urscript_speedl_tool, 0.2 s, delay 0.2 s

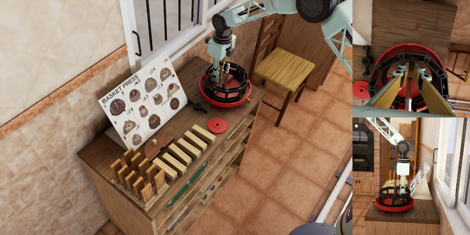R 208 1103 1162, 0 100 1, 64 -1 76, 17. Camera 2051, -1 78 63, 100 1 0

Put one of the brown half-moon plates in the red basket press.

speedl(in_tool([0.000, -0.004, 0.002, -0.01, -0.01, 0.00]), a=5)
rq_move(209)
